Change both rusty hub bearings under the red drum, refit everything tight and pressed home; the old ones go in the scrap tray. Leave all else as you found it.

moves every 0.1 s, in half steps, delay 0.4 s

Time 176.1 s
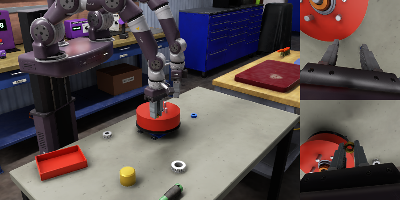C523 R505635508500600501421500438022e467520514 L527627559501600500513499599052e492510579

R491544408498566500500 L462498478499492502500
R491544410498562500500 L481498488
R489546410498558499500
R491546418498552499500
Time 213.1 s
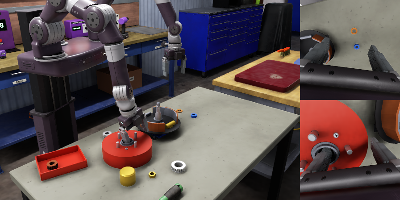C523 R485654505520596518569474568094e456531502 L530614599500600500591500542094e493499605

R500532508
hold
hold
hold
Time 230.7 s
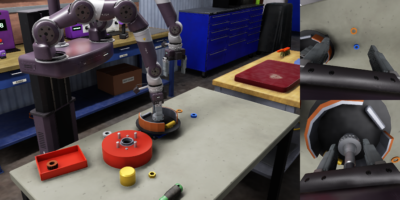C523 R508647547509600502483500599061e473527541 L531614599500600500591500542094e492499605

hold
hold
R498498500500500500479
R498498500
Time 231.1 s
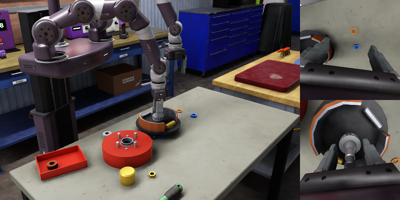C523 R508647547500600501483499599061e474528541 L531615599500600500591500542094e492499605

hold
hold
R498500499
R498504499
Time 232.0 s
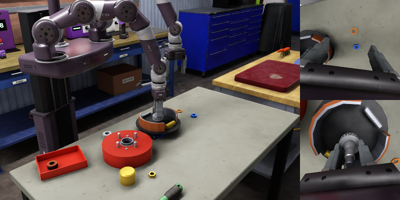C523 R508647547500600500483499599040e474529541 L531614599500600500591500542094e492499605

hold
hold
R498518499
R498508499
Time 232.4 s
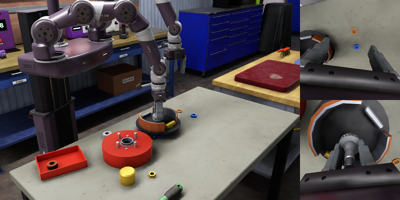C523 R508648547501600500483500599040e475530541 L530614599500600500591500542094e492500605

R498506499
hold
hold
R496480499500500500490 L487500478500504502460
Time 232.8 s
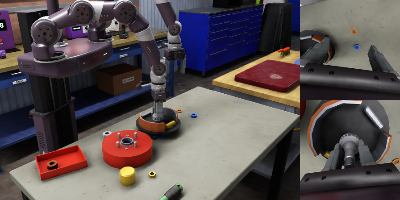C523 R508648547501600500483500599040e474530541 L530614599500600500591500542094e492500605

R496450499 L476506456501512504460
R498424499 L462508435502518508460
R493410497 L453510421502524510465
R487422489500498502500 L449512413502530508500
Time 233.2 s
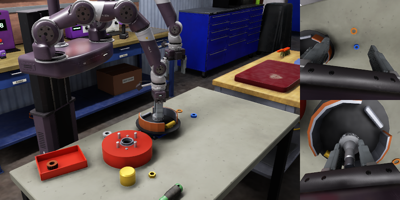C523 R508648547500600500483500599040e474528541 L530614598500600500591500542094e492500604

R478444474501492504500 L449512411499532506500
R464470451499486506500 L450512409496532507500
R449490432500482508500 L452514408491534506500
R441504421505478505500 L453514410489534505500
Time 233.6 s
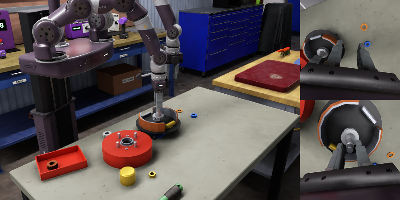C523 R508631546501600500483500599030e469514540 L523617583494600503596505527025e490501593

R435512416509474502500 L453514412486534503500
R435518416512472497500 L453512412486534501500
R438522418514470491500 L455512412484534502500
R442524417511470485500 L455514412485536499500
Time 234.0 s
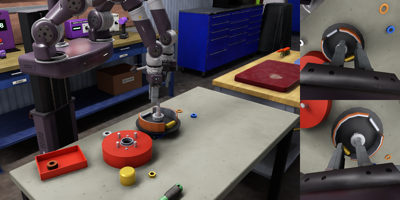C523 R500626535496600501472498596030e466508530 L513620563490600501600510502025e486504581

R442524417507472484500 L455514412487534497500
R442524417503472485500 L455520414489534496500
R440524417499472486500 L455528414489534496500
R442522419495474489500 L456536416491532496500
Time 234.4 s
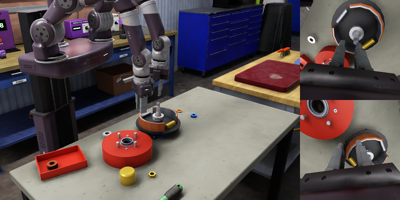C523 R486631516500600510452491587030e462508513 L503623544488599495596510475025e481508571

R448520426494478493500 L458538417493530496500
R460516444495484495500 L462538423493528497500
R473510463495490497500 L466534432493524497500
R486504485 L474526449495518497500
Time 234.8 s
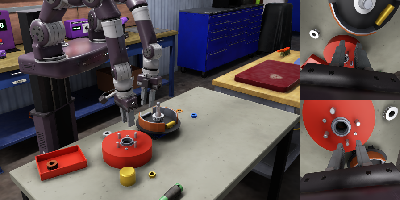C523 R473636497508599513434496575030e449513498 L493629525489599491587505451025e475516560

R496500499 L482518467496510499500
L491508486
L497502497498502500500
L500498500
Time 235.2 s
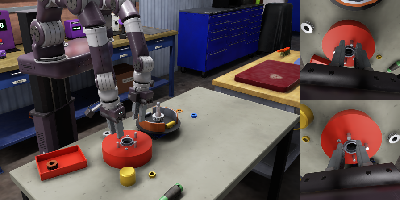C523 R466639485510599511427500568030e443516493 L485637508490599490575501434025e470526552

hold
hold
hold
R499498504 L499498504
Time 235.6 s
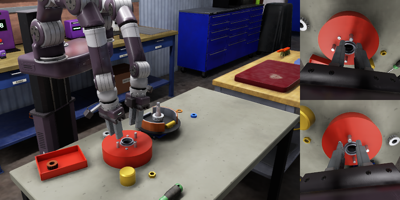C523 R466639485510599511427500568030e443516493 L483639505489599489573500432025e469528551

R499498506
L499498504
hold
hold
R508520508500500500495 L495518495
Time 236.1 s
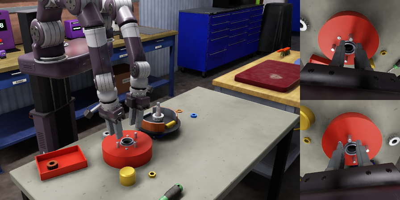C523 R466640486510599511427500568030e443516493 L483639505489599489573500432025e469528551

R514540515 L489540488
R511548512 L491550490
R506546507 L497546497
R501536504 L499536502500500498500
R497524505 L499524504
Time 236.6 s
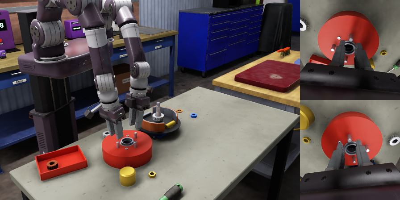C523 R467643487510599511427500568025e445520493 L483642504489599489573500432025e469533549

R497510503500500498500 L497510503
L499502502
hold
hold
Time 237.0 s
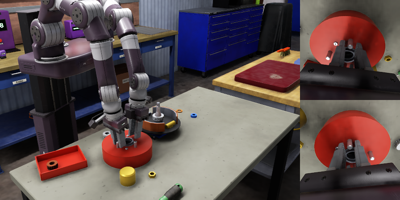C523 R468652487510599511427500568025e446528493 L482651503490599490573500432025e469540548

R501502504500500500476 L498500500500500500475
R504502507 L495500497
R507502511 L492500494
R511502514 L490498492
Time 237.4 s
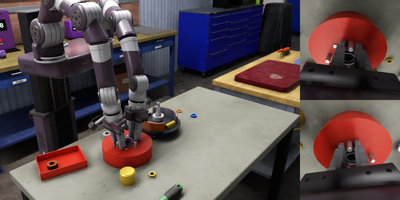C523 R468653488511599511427500568024e446529493 L482652503490599490573500432025e469541548

R513494513 L489492490
R513486511 L491482490
R513476511 L491474490
R511468512 L491466488
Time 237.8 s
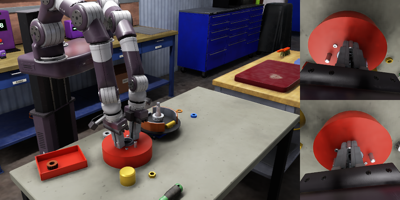C523 R468653488510599510427501569012e447528494 L482652503491599490573500432011e468541547

R511470510 L491468488
hold
hold
hold
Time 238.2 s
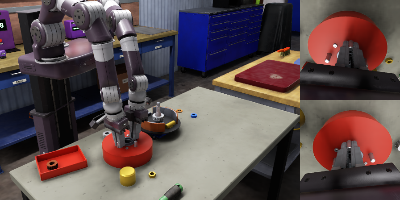C523 R469651488509599510427500568011e447526494 L482651503490599492573501432011e468539548

hold
hold
L491480488
hold
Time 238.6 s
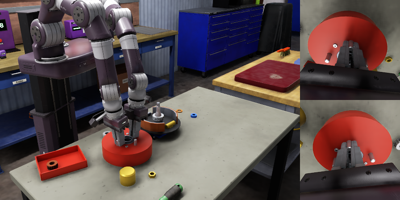C523 R468650488509599510427500568011e447526494 L482650503491599492573501432011e468538548

R512470509 L491468488
R512448507 L492446485
R518432506503498495500 L496430484494498501500
R524430507503494495500 L503426487494494501500
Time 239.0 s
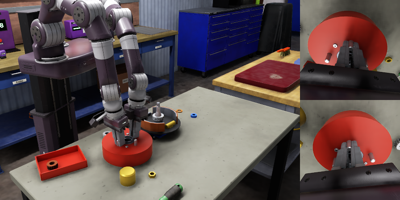C523 R468650488509599510427500568011e447526494 L482650503491599492573501432011e468538548

R544442502503486495500 L519438485494488501500
R567460497503478495500 L541456480492480502500
R586476492503472495500 L556472477492472502500
R596482490503468495500 L566478474492468502500
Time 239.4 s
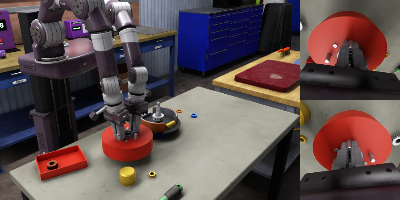C523 R470641488508599510425499567011e447516495 L483640503491599492575501434011e468530549

R597482492503466495500 L566480474492466502500
R595480494503466493500 L566478474492466500500
R586484499503470493500 L560482476491470498500
R576492501503474495500 L552488478491474498500
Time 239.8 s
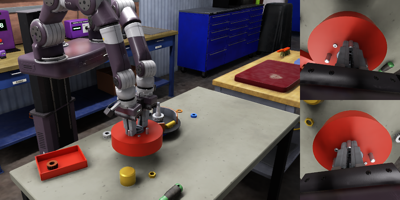C523 R485638485505599512413498550011e455518495 L495637502493599491587502451011e473531551

R557508505505482495500 L538506479492482500500
R535530508505490495500 L522526480491490498500
R515538511 L506534482
R505528513503498497500 L498524484
